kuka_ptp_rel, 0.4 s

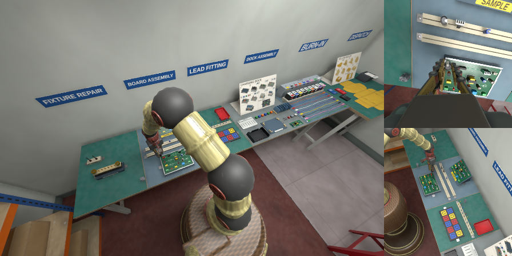R joints -20 18 36 94 0 31 10, 531 181 891, 0 0 -100, 18 -98 0, 18. Torso joints 261. Base. Camera 45 162 1745, 55 -27 -79, -43 -90 0

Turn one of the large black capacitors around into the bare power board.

PTP_REL {A1 0.97, A2 -4.15, A3 1.90, A4 5.42, A5 0.09, A6 -3.04, A7 -31.10}
GRIP(11.9)
